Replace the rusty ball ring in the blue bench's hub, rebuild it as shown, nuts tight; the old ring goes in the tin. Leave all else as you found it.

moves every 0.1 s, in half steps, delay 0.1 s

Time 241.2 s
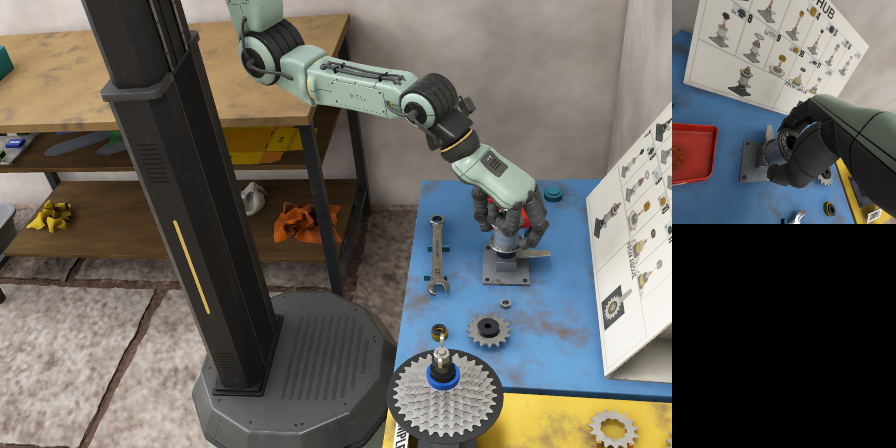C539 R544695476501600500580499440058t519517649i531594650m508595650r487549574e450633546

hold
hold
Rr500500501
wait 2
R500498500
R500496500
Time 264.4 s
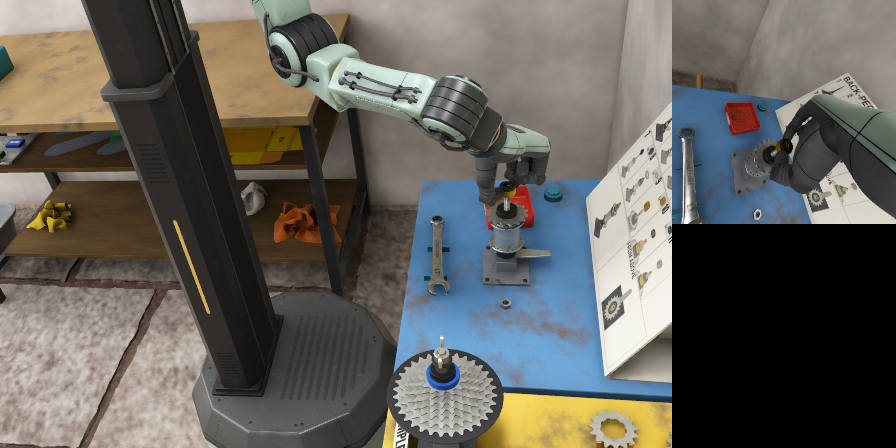C539 R544676475503600502579496561010t523535629i524575631m508554575r486552568e468622519

R501506502
R500508500
R500508500
R500508500
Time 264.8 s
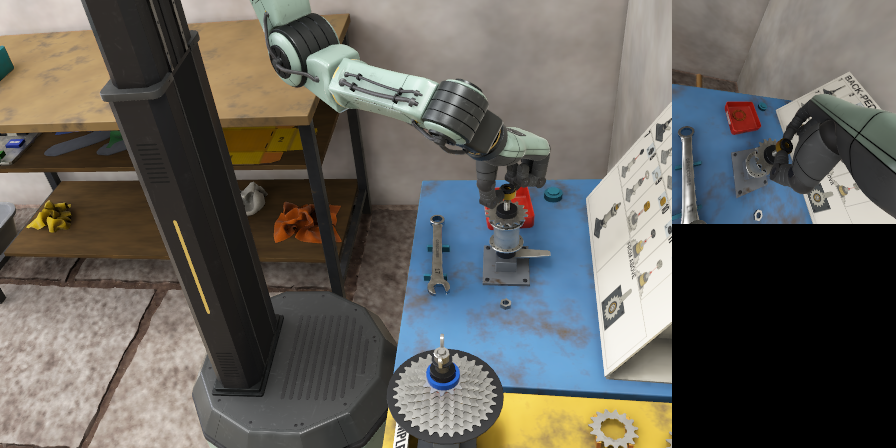C539 R544677475503600502579496561010t523535629i524575631m508554575r486552568e468623519

hold
R500502500
hold
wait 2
R500500500
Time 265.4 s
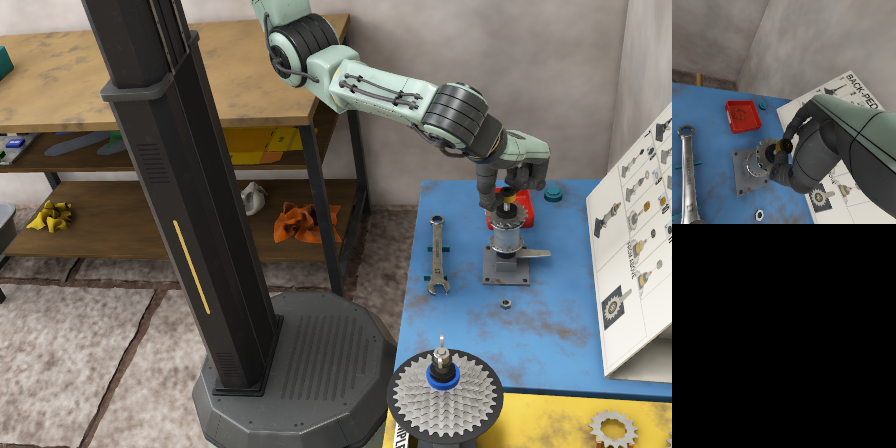C539 R544678475503600502579496561010t523535629i524575631m508554575r486552568e468622519

R500506500
R500512500
R500512500
R500512500
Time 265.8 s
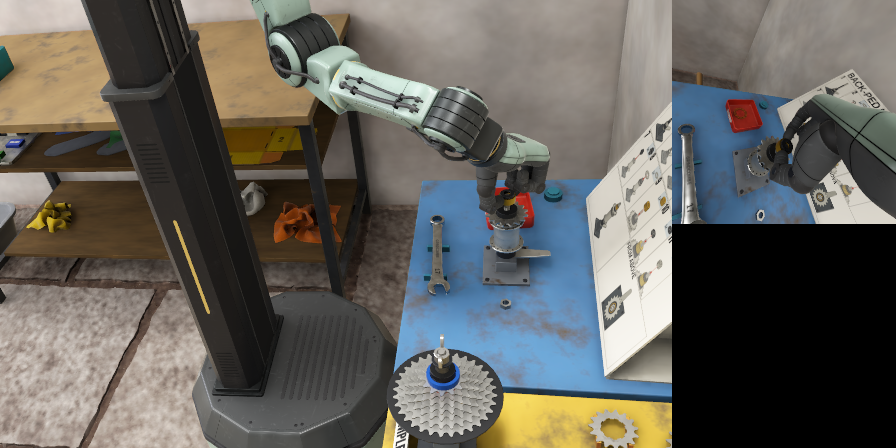C539 R544680475503600502579496561010t523535629i524575631m508554575r486552568e468622519

R500514500
R500512500
R501506502
R501502502
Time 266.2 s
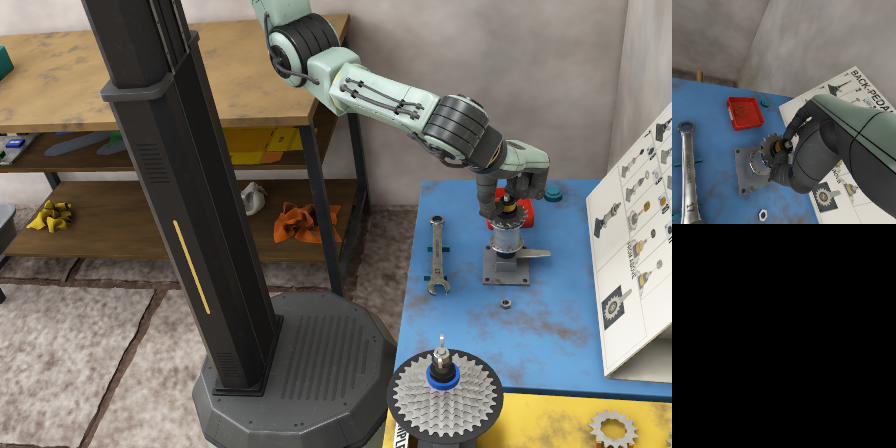C539 R544683475503600502579496561010t523535629i524575631m508554575r486552568e468622518

hold
hold
R500500500500510500500t500510496i501489495
R500500500500522500500
R499500498500534500500
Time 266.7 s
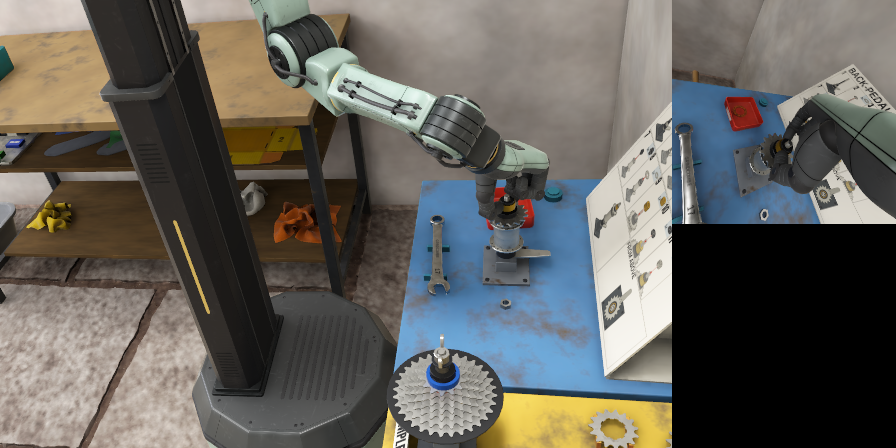C539 R544683475503600502582496557010t523535629i524575631m508554575r486552568e467623519

R499500498500546500500
R499502498500560500500
R497500499500570500500
R497500499500570500500
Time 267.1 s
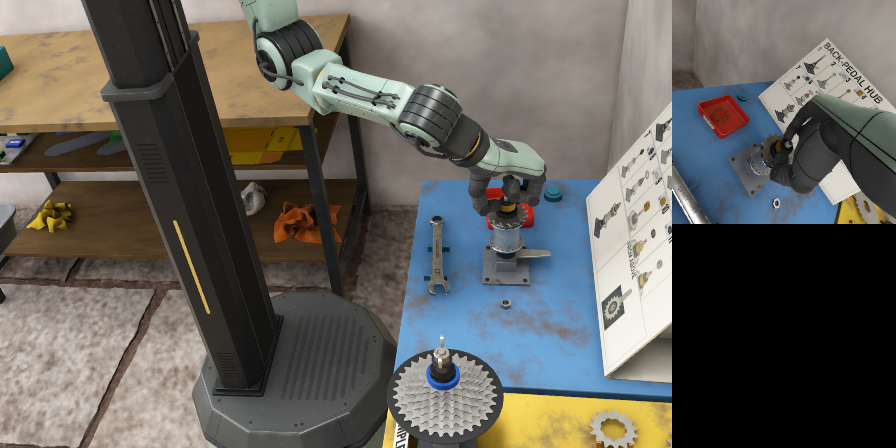C539 R544683475504600501598496521010t523535629i524575631m508554575r486552568e460628528

R497500499498568501500
R497500499497564499500
R498500501499558498500
R498500501500556500500
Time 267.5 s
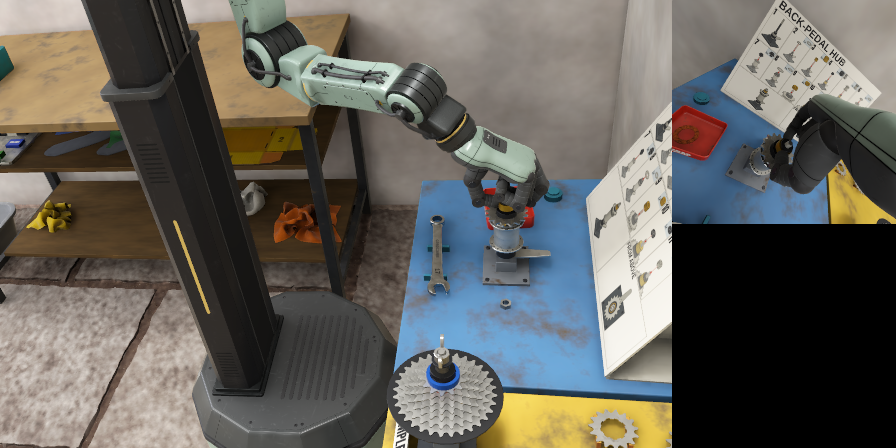C539 R544683475504600499595496471010t523535629i524575631m508554575r486552568e452632541

R498500501500554500500
R498500501500552500500
R498500501500552500500
R498500501500552500500
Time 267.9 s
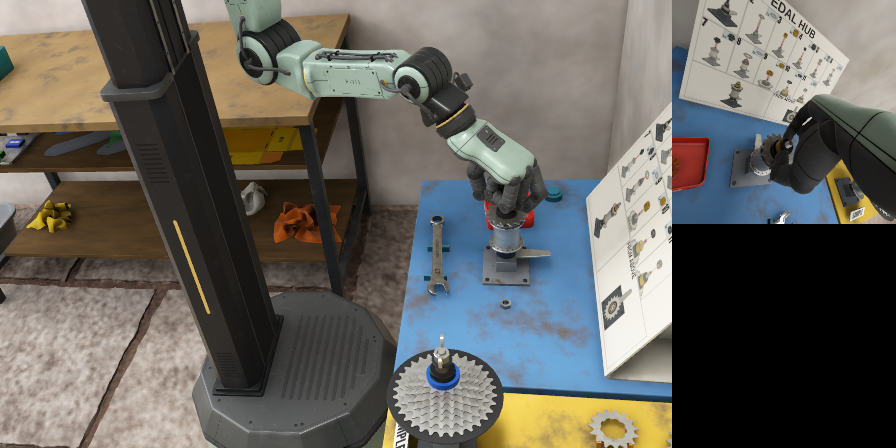C539 R543683475503600498576496435010t523535629i524575631m508554575r486552568e449633547

R498500501500552500500
R496500502500554500500
R496500502501558502500
R498500501501560502500
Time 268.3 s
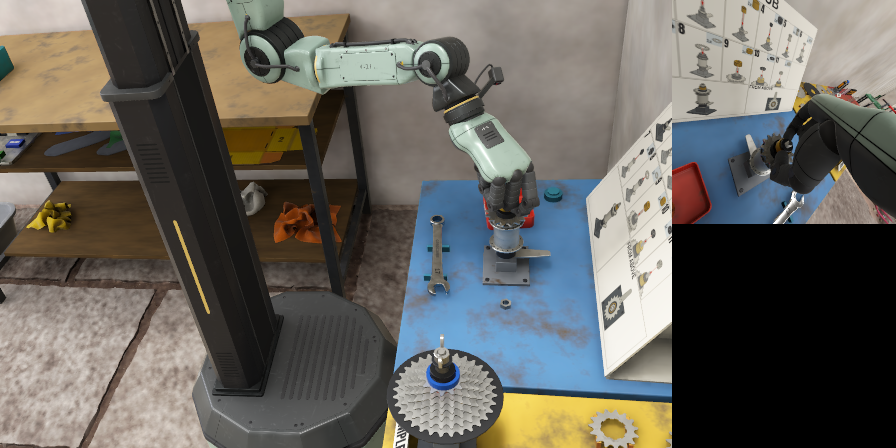C539 R543683475502600496543496410010t523535629i524575631m508554575r486552568e451633548

R497502504500564500500
R497500504500568500500
R499500503501572502500
R499500503501574502500
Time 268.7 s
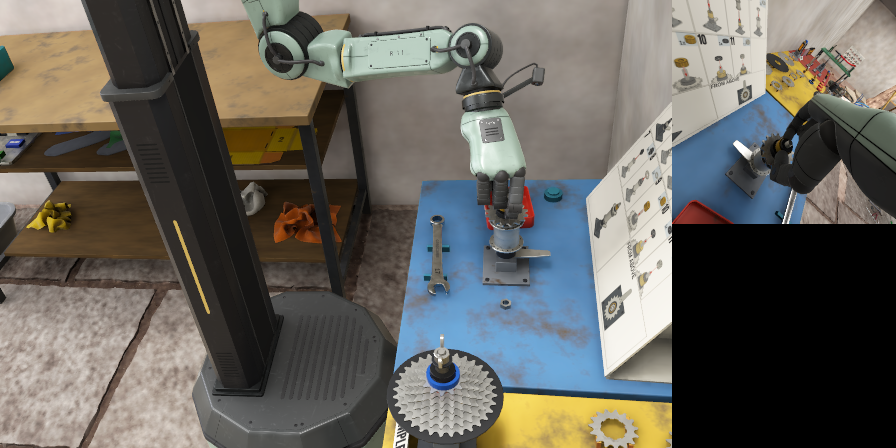C539 R543683475500600496494496400010t523535629i524575631m508554575r486552568e460632546

R499500503501576502500
R499500503501576502500
R500500504501576502500
R502500504502574499500
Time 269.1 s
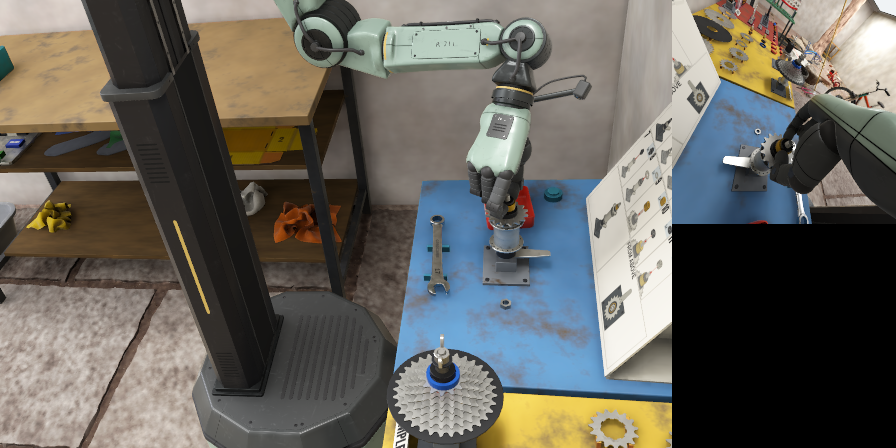C539 R543683476497600496435495424010t523535629i524575631m508554575r486552568e482623538

R501500502502568499500
R499500503500558500500
R499500503501544502500
R499500503503528501500
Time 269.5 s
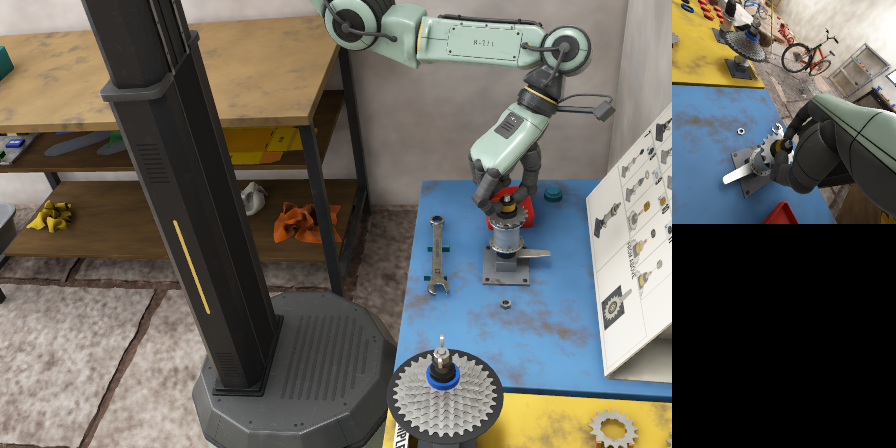C539 R543683476496600498410495457010t523535629i524575631m508554575r486552568e492615531

R499500503502514499500
hold
hold
R499500503499498498500t500507497i502492496
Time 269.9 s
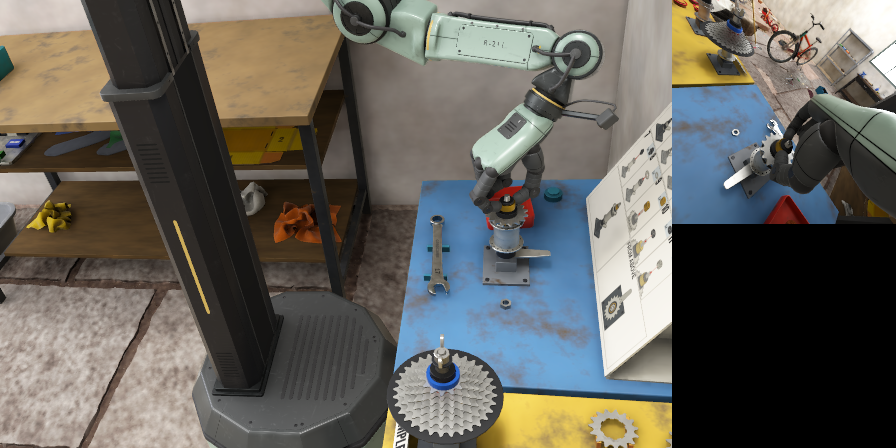C539 R543683476496600499406496466010t523535629i524575631m508554575r486552568e497611528

R498500501499496498500t500502499i501497499
R498500501499488498500t500499500i500501500
R500500500500480500500
R500500500500470500500t499499500i499501500
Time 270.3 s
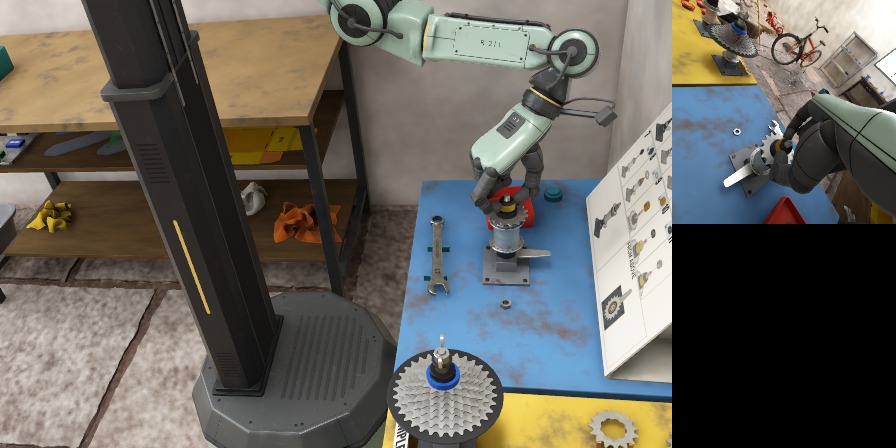C539 R543683476496600499409496459012t524534629i524577631m508554575r486552568e494613530

R500502500499456498500t499499500
R499502498499442498500t499496500i499503500
R499500498499430498500t500495499i500504499
R499500498499426498500t500496500
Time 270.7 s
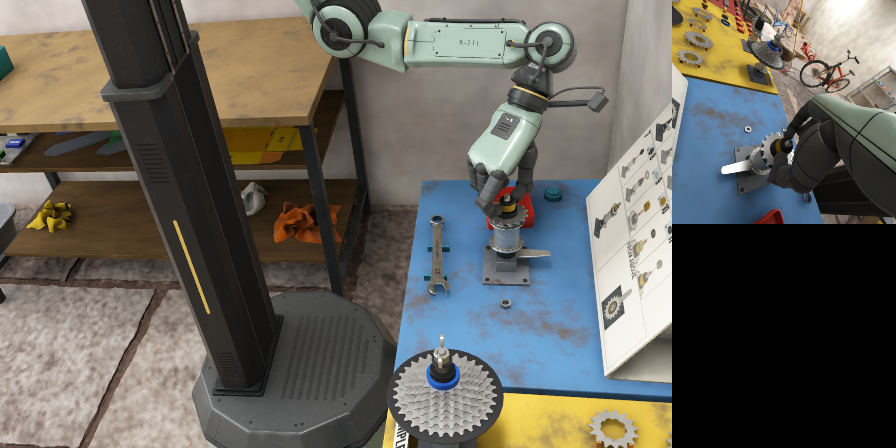C539 R543683476497600498433497425017t523530629i523579631m508554575r486552568e482622537

R499500498497426499500t499500500i500503500m500499505r500498504
R499500498497426499500t499502500i500501500m500499507r500497507
R499500498499426498500m500501509r500497508
R500498496499424498500m500500507r500499507
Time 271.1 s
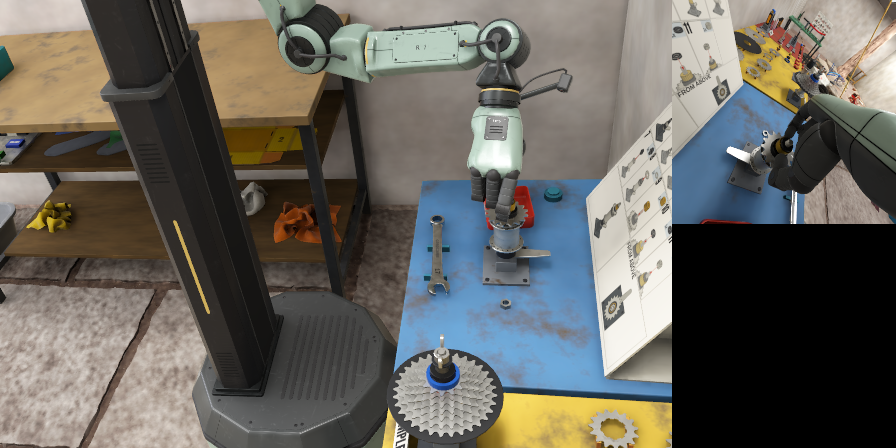C539 R542683476499600497477497403018t523530629i523582630m508553581r487549573e470629543

R500498496499426498500m500500507r500499505
R501500497499430498500
R502500499499436498500r500500502
R502498499499440498500m500500501
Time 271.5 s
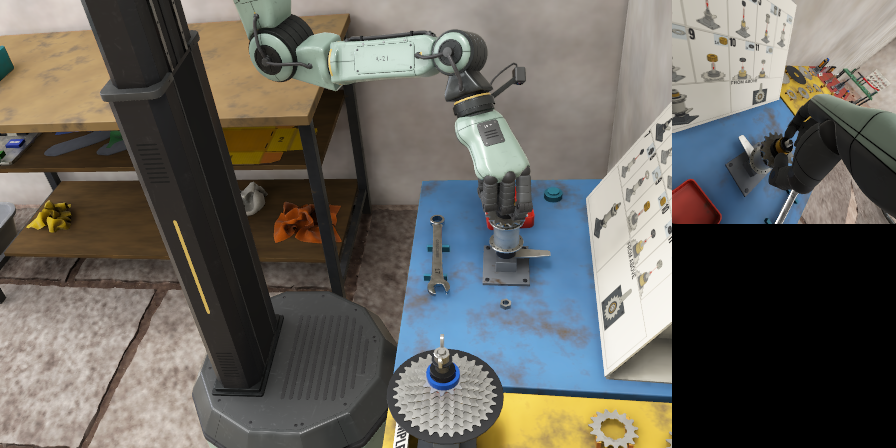C539 R543683475500600497531497405017t523531629i523582630m508553589r487548579e455633547

R501498497499444498500
R501500497501446497500
R501500497501448497500
R502500499501448497500
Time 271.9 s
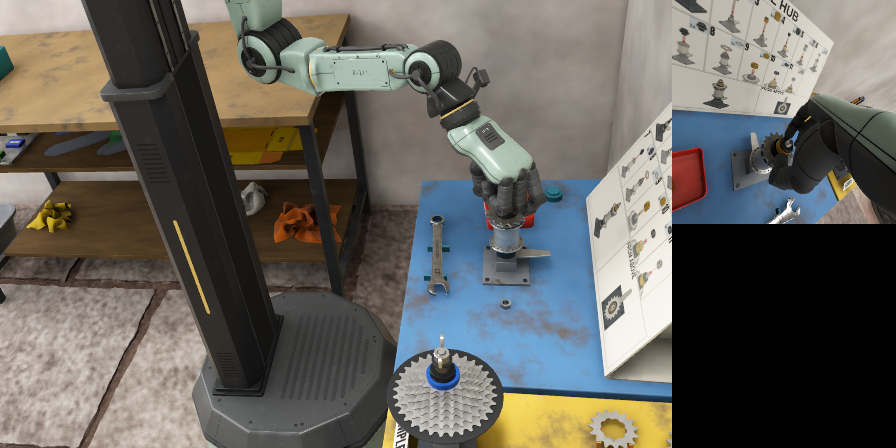C539 R543683475502600497567497426017t523531629i523582630m508553589r487549580e450633548

R502500499499448498500
R504500498500446500500
R502498499500446500500
R502500499502444499500
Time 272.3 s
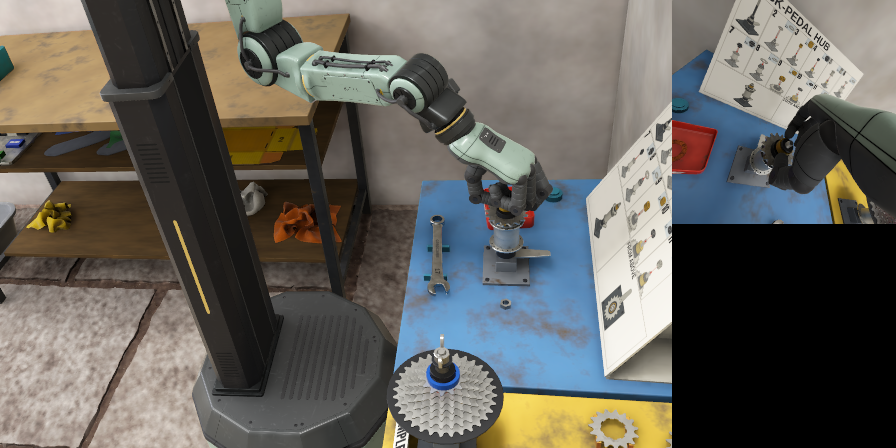C539 R543683475504600498593496464017t523531629i523582630m508553589r487549580e451633543

R502500499502440499500
R502500499501436502500
R502500499501432502500
R502500499500428500500
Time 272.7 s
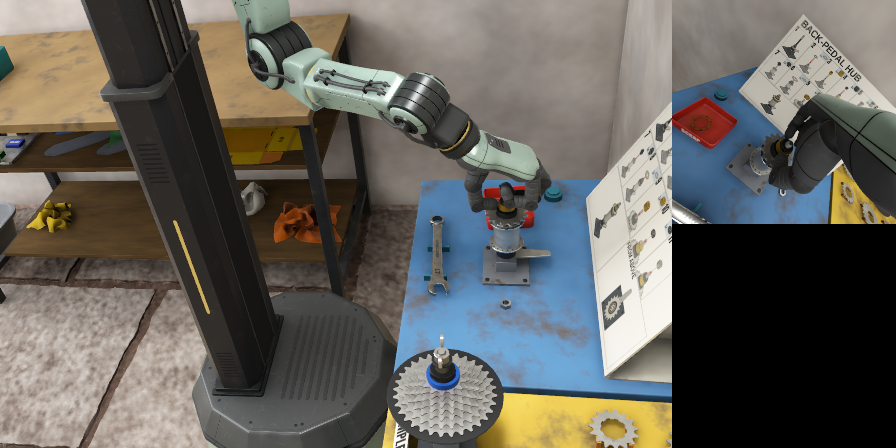C539 R544683475504600500599496512017t523531629i523582630m508553589r487549580e457630533

R503500501500426500500
R501500502501426502500
R501500502502426504500
R501500502502426504500
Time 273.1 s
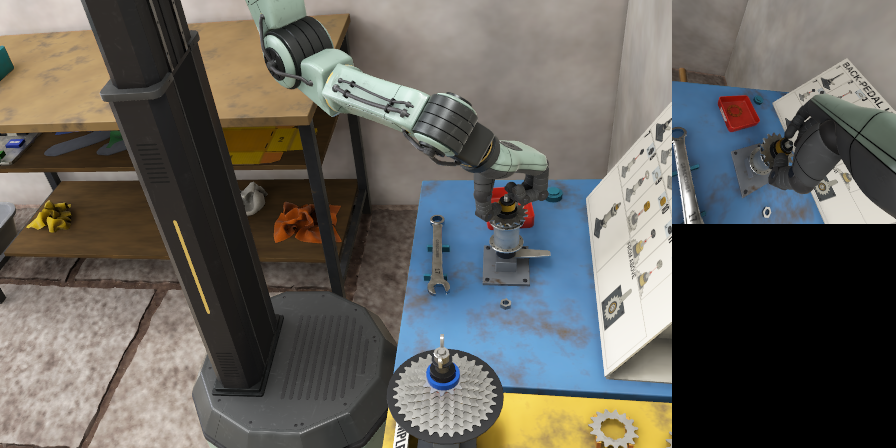C539 R544683475504600501582496557017t522531629i523582630m508553589r487549580e465625522

R501500502501426502500
R501500502501426502500
R501498502501430502500
R502498504501434502500
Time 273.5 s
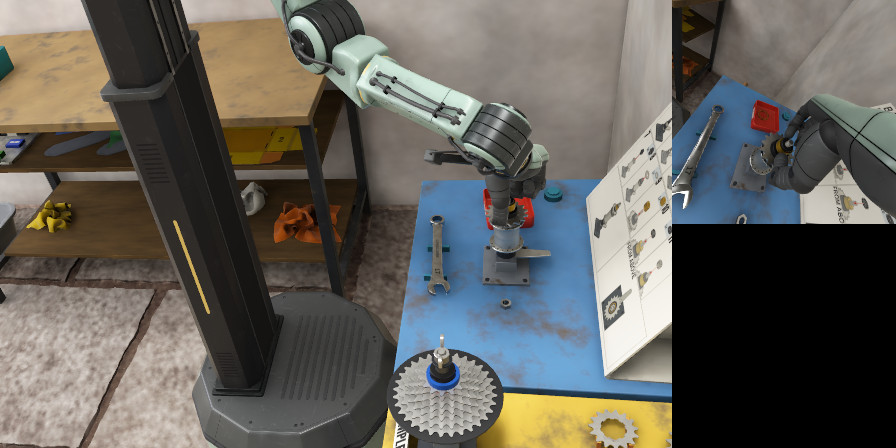C539 R544683476502600503538496592017t522531629i523582630m508553589r487549580e479613508

R499498503499440503500
R499498503498446501500
R499500503500458500500
R501498502501474502500
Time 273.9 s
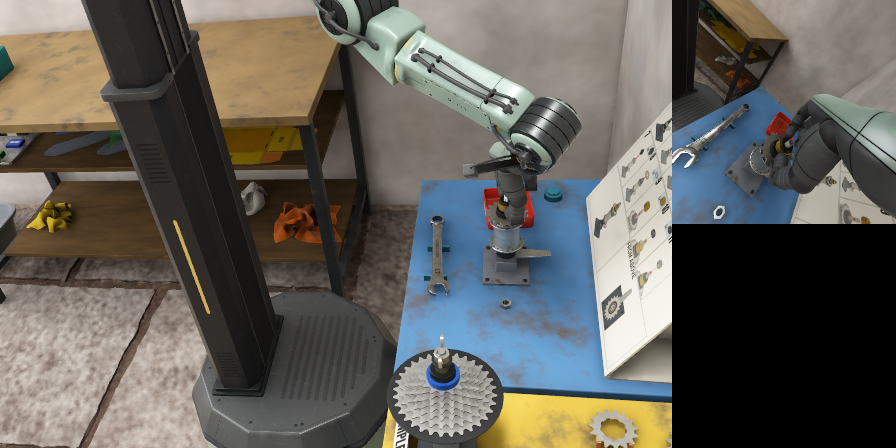C539 R544683476500600504492496600017t522531629i523582630m508553589r487549580e495596500

R500498500499486503500
hold
hold
R500500500500502500500
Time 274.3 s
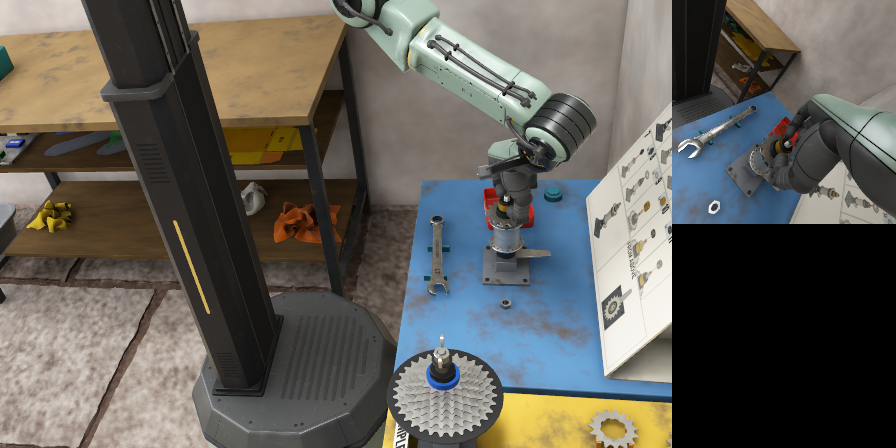C539 R544683476499600504486496599017t522531629i523582630m508553589r487549580e498592499

Rt500504500i500496500
R500500500500504500500t500505500i500495500
R500500500500508500500
R498500501500514500500t500498500i501495500
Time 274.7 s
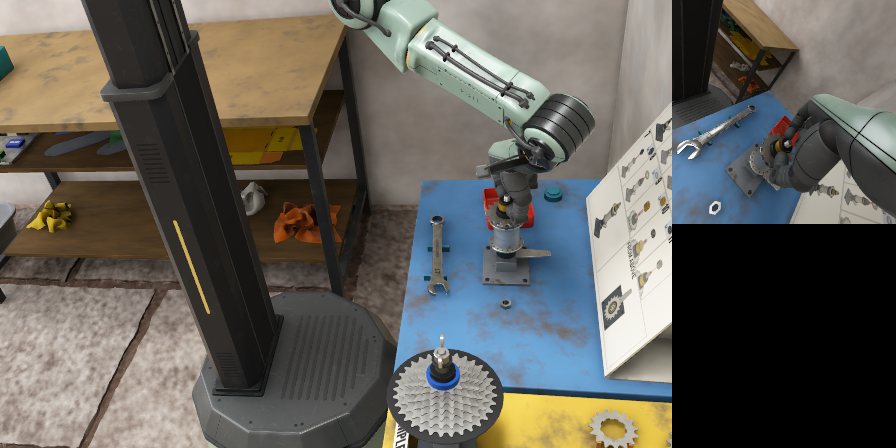C539 R544683476499600504489496599013t522534629i523578630m508553589r487549580e497593499

R498500501500522500500t500498500i500499500
R500500500499534498500t501503498i501496498m500500499r500500498
R499500498499546498500t501509497i501494497m500500496r500500496
R499500498500558500500t501511496i502491495
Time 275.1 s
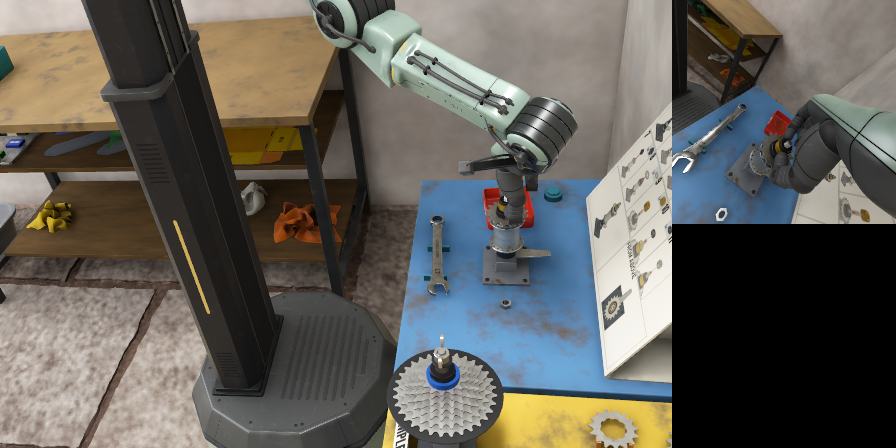C539 R544683476500600504510496599012t522533628i524576630m508553589r487549579e491601502

R499500498502566499500t501509497m500500496r500500496
R499500498501570497500t501510497i501490496m500500496r500500497
R499500498499572498500i501490496m500500496r500500497
R499500498500574500500m500500496r500501497
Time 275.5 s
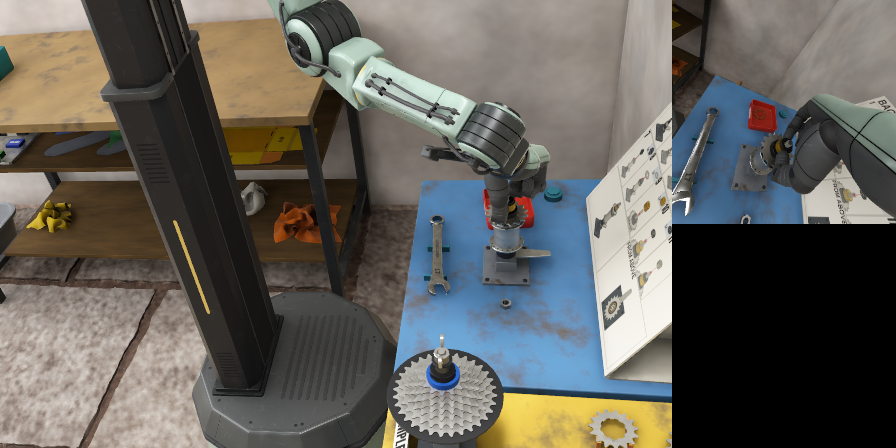C539 R544683475502600503557496582010t522535628i524575630m508553583r487549574e477614509

R499500498500574500500t502510496m500500496r500501497
R499502498499574498500
R497502499499574498500m500500497r500501497
R498500501500572500500
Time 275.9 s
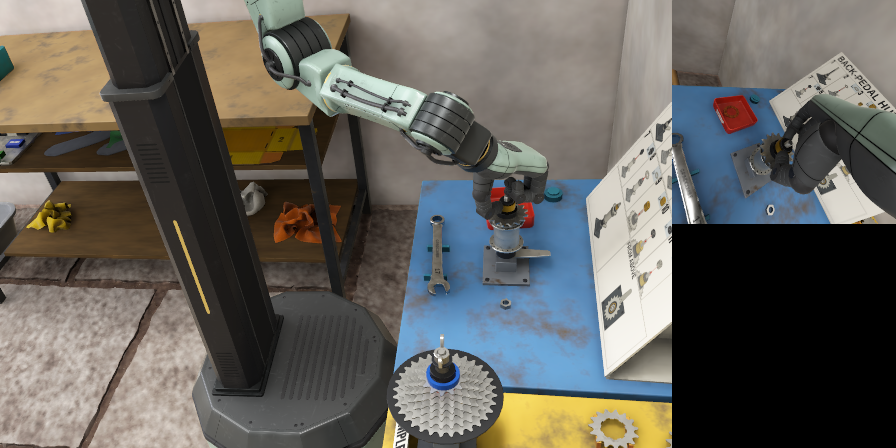C539 R544683475504600502595496532010t522535628i524575630m508553578r487550570e461627527

R498500501500572500500m500501497r500501497
R498502501497570499500
R498500501497566499500
R498500501498560501500
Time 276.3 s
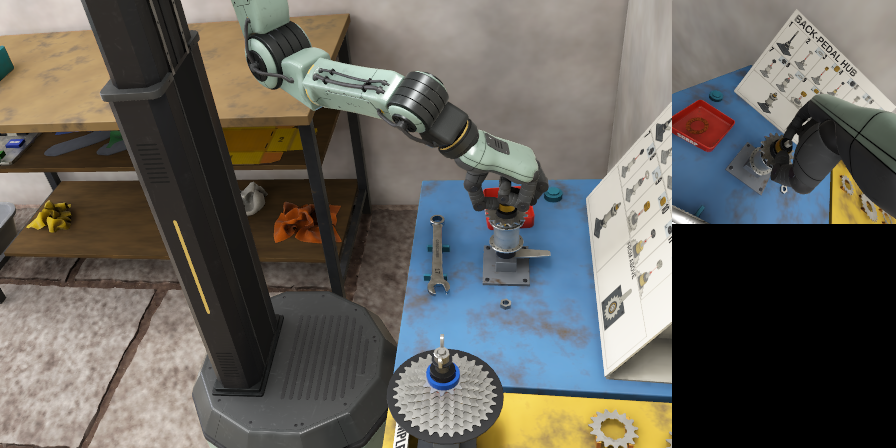C539 R543683475504600500598496480010t522535629i524576630m508554576r486551567e453632540

R498502501498556501500
R498502501498556501500
R498502501498554501500
R499502503498552501500
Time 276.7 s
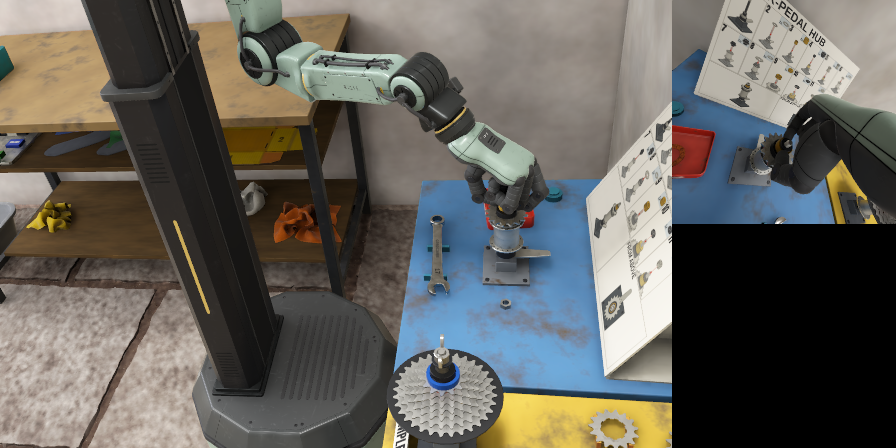C539 R543683475503600498581496441010t522535628i524576630m508554575r486551567e449633546

R499502503498552501500
R498500501498552501500
R498500501498554501500
R499500503500556500500
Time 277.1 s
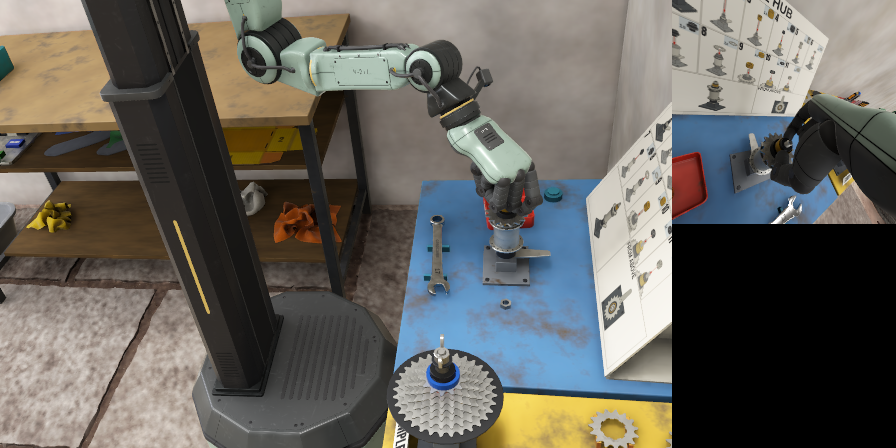C539 R543683475503600497555496417010t523535628i524576630m508554575r486551567e450634548

R499500503500558500500
R499502503499560503500
R501500502499566503500
R501500502500570500500
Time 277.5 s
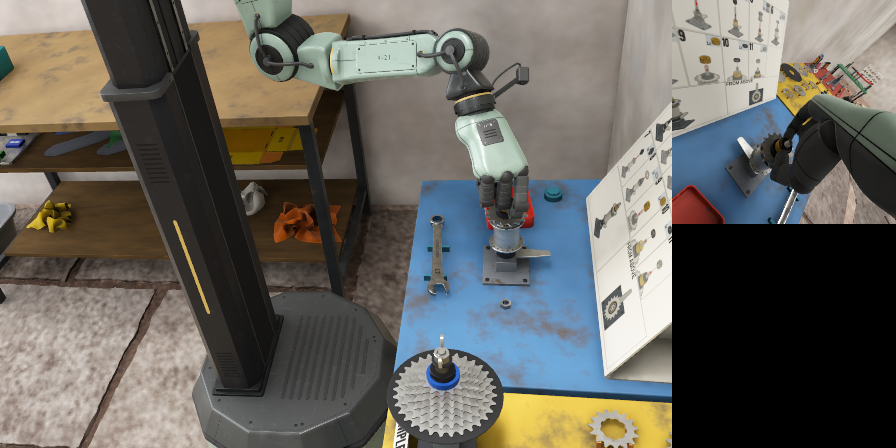C539 R542683475501600496513496401010t523535628i524576630m508554575r486551567e456632547

R501500502500572500500
R501502502501572502500
R501500502501572502500
R501500502503574501500
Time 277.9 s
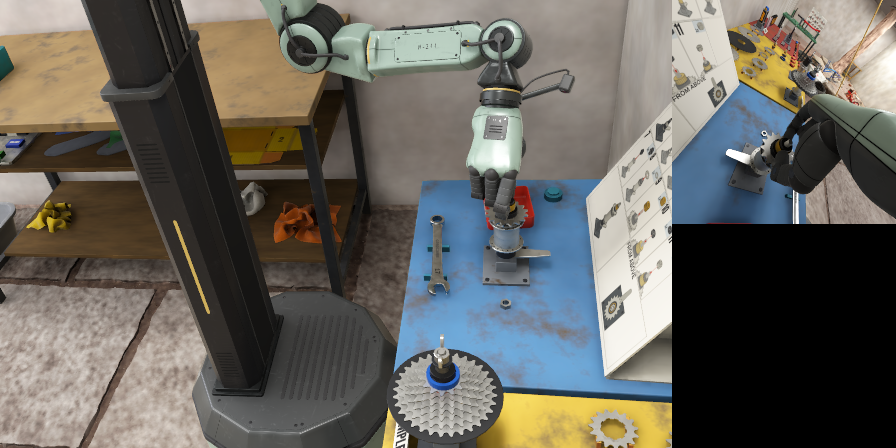C539 R542683476499600496459496409010t523535628i524575630m508554575r486551567e470628542

R501500502503574501500
R501500502501572502500
R501500502500562500500
R501500502500552500500
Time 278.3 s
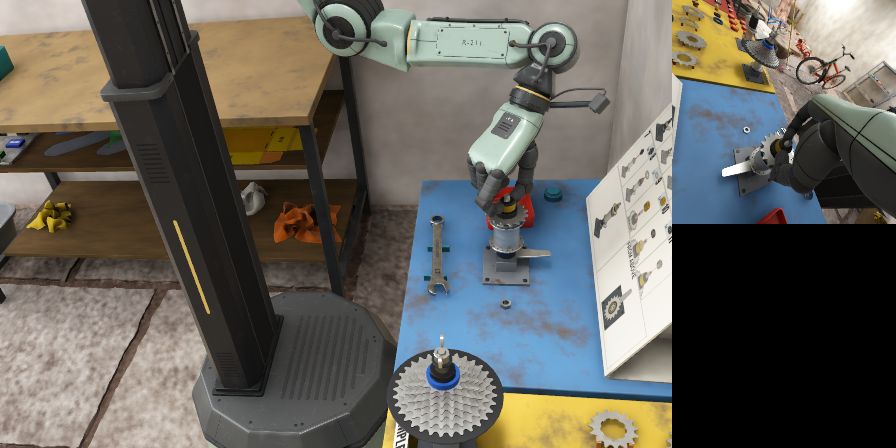C539 R543683476497600497414496448010t523535628i524575630m508554575r486551567e491617533

R500500500502536499500
R500500500502522499500
R500500500500510500500
hold
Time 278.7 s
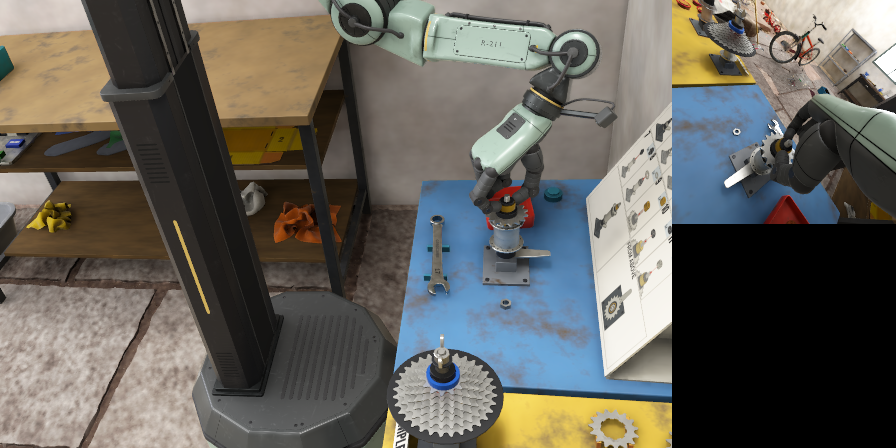C539 R543683477497600498406496466010t523535628i524575630m508554575r486551567e496612529

hold
Rt500507497i501492496r500501500
R500500500500496500500t500502499i500497499r500501500
R500500500500490500500t500499500i500501500r500499500
R498500501500482500500r500499500
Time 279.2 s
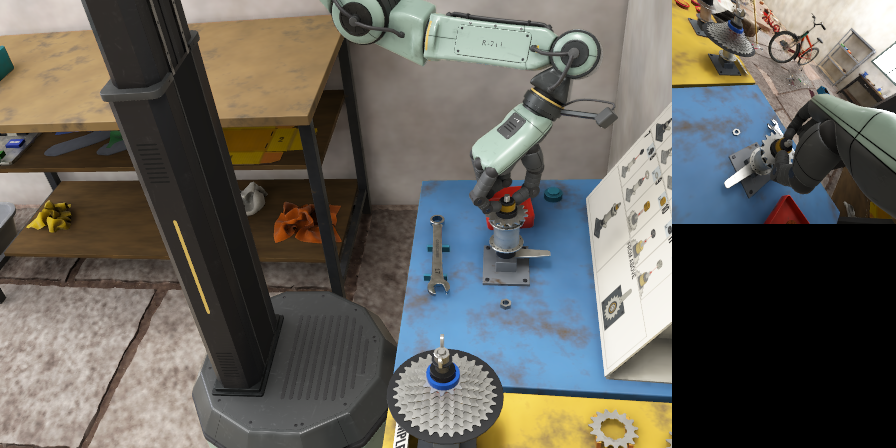C539 R543683477496600498406496465010t523535628i524576630m508554575r486552567e496612529

R497500499500470500500t500499500
R497500499500458500500t500499500i500501500
R497502499500444500500t500497500i500503500
R499502498500432500500t499495500i499504499
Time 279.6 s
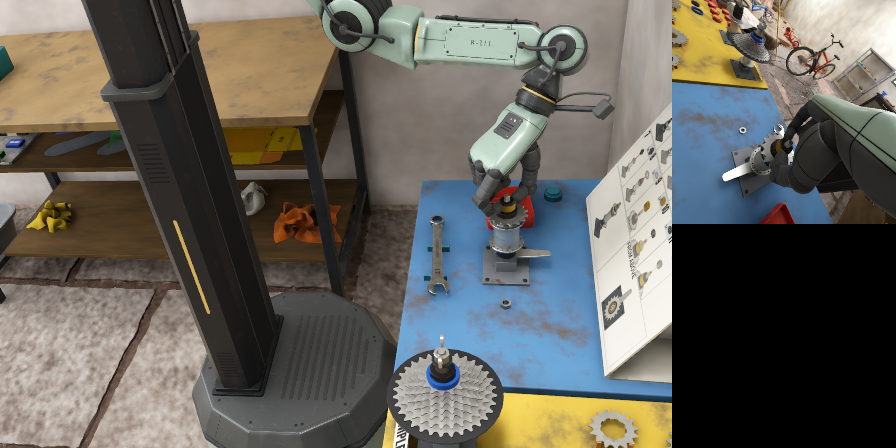C539 R543683476497600498416496445013t523534629i523577631m508554575r487551567e490617533

R499500498499426498500
R499500498499424498500t500499500i500502500m500499504r500499504
R499500498499426498500t500502500m500499507r500499506
R499500498499426498500t500502500m500500507r500499506
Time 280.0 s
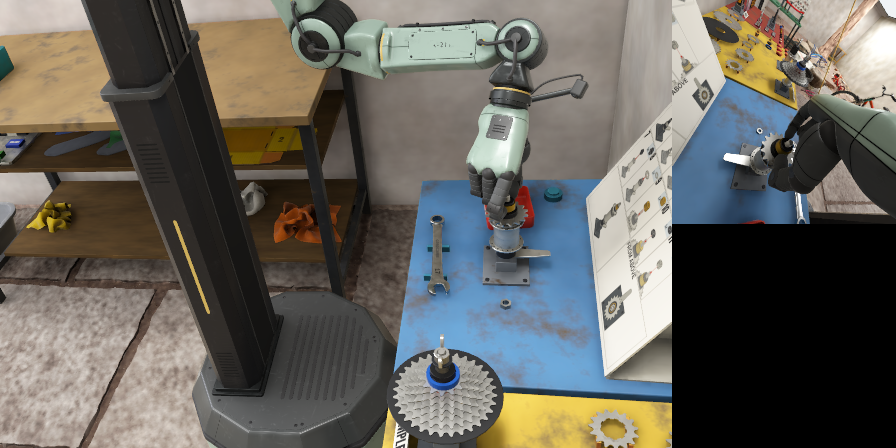C539 R542683476498600497457497410019t522529629i523581630m508554576r487550568e474627541

R499500498499426498500m500500507r500499507
R501500497499426498500m500500507r500499506
R501500497499432498500m500499506r500499505
R502500499499436498500
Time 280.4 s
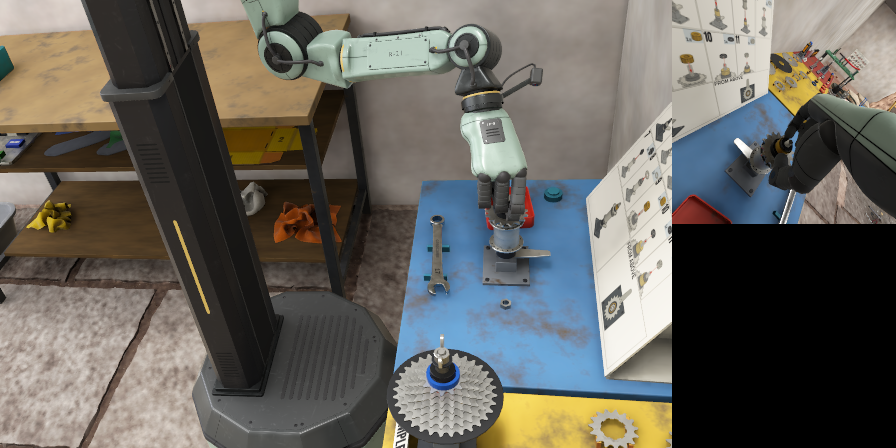C539 R542683475500600497519497402017t522531629i523582630m508553587r487548578e455633547

R502500499499440498500
R501500497501444497500
R502500499501448497500
R502500499501448497500
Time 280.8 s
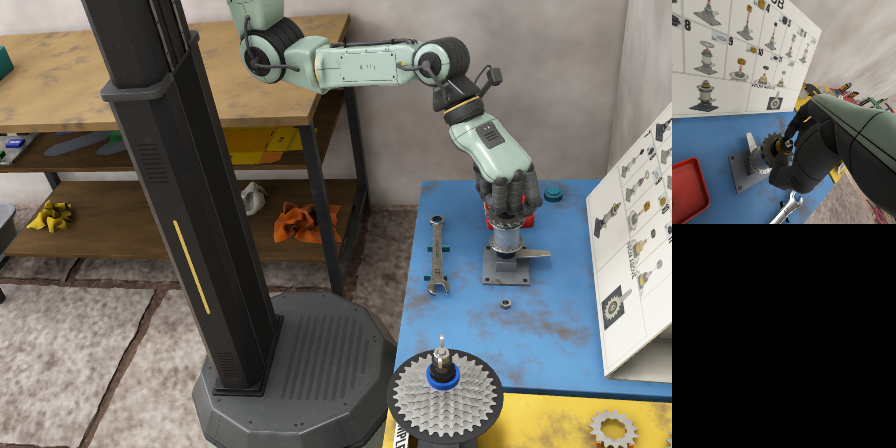C539 R543683475501600497555497417017t522531629i523582630m508552589r487548579e450633548

R502500499501448497500
R503500496499448498500
R503500496500446500500
R502500499500444500500
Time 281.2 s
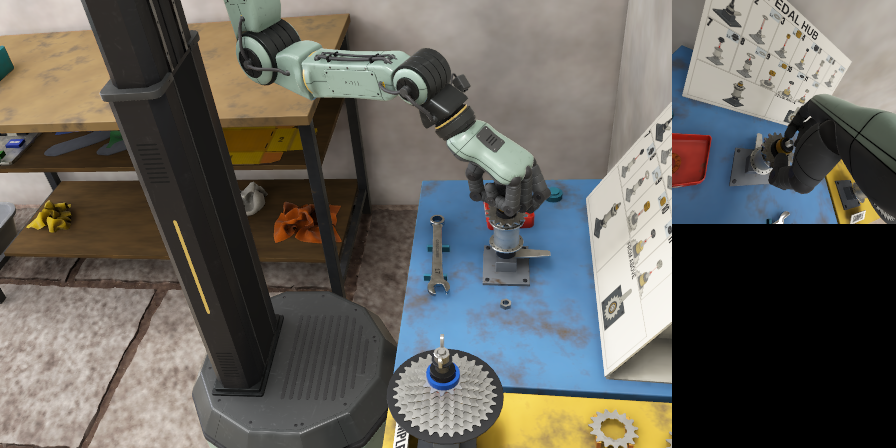C539 R543683475503600497583496445017t522531629i523582630m508552589r487548579e449633546

R500500500502444499500
R502500499502440499500
R502500499501436502500
R503500501501432502500
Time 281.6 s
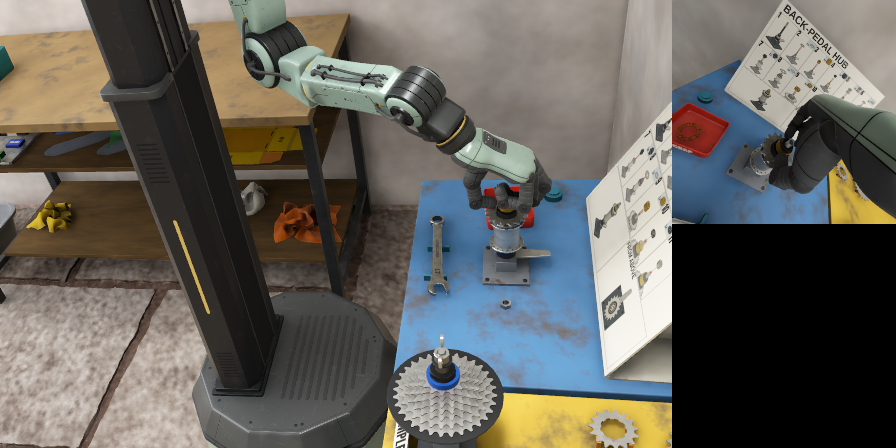C539 R544683475504600499599495486017t522531629i523582630m508552589r487548579e453632539

R503500501501428502500
R503500501501426502500
R500500500501426502500
R501500502501426502500
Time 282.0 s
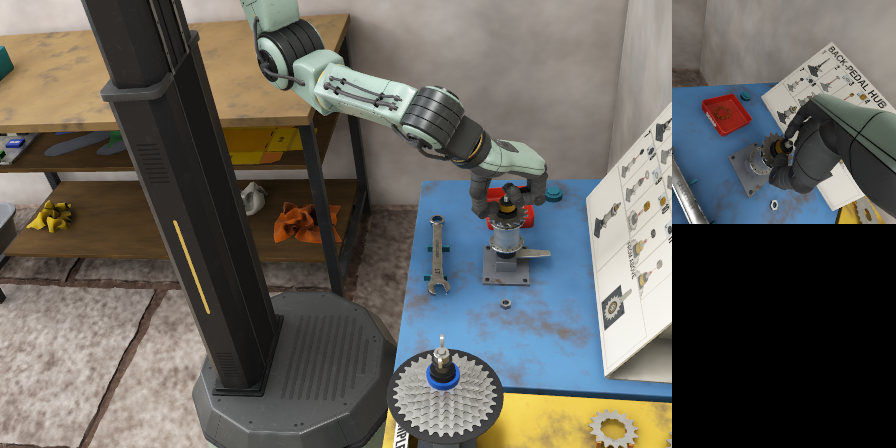C539 R544683475504600501592496539017t522531629i523582630m508552589r487548579e462627525

R501500502501426502500
R502500504501426502500
R502500504501426502500
R499498503501428502500
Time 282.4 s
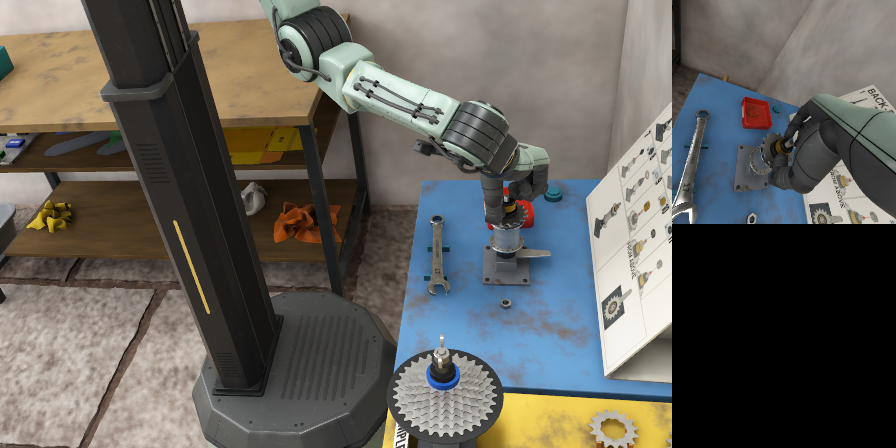C539 R544683476503600503557496582017t522531629i523582630m508552589r487548579e475616511

R499498503501432502500
R499498503499438503500
R501498502499446503500
R501500502499460503500
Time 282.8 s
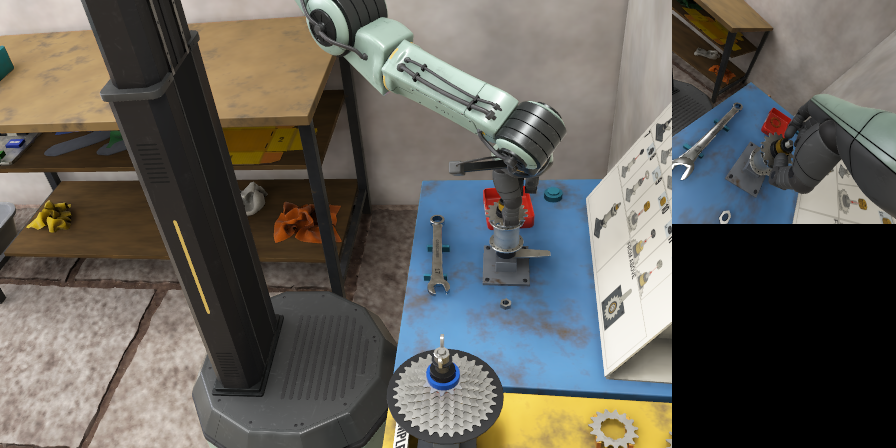C539 R544683476501600504503496600017t522531629i523582630m508552589r487548579e493598500

R500498500498476501500
R498498501500488500500
hold
hold
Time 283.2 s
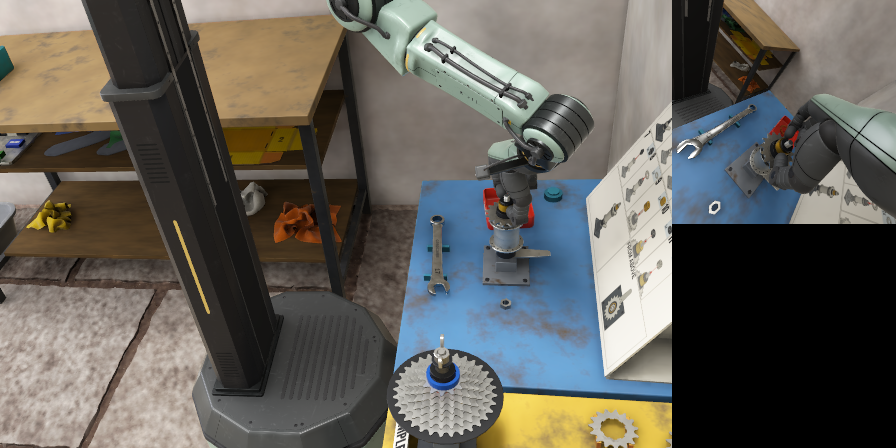C539 R544683476500600504486496599017t522531629i523582630m508552589r487548579e497593499

hold
Rt500501500i500499500
R500500500500502500500t500504500i500496500
R500500500500504500500t500505500i500495500
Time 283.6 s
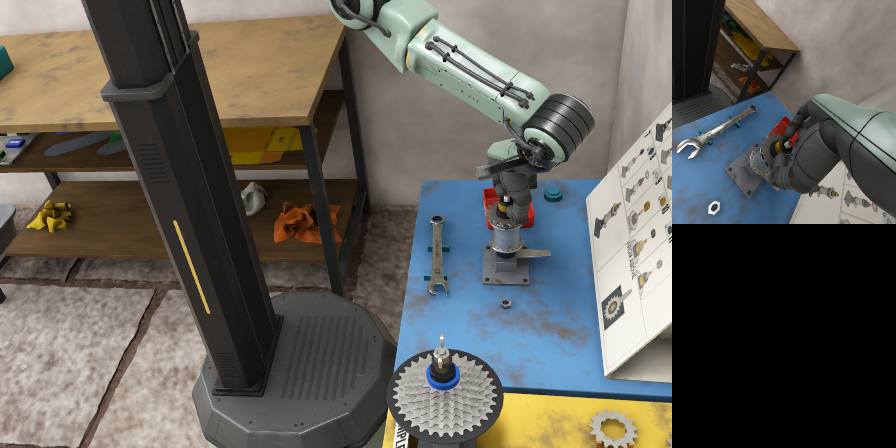C539 R544683476500600504487496599016t522531629i523581630m508552589r487548579e497593499

R500500500500508500500t500503500i500495500
R500500500500514500500t500498499i501495500
R500500500500522500500t500500499i500499499
R500500500500534500500t501505498i501496498m500500498r500501498
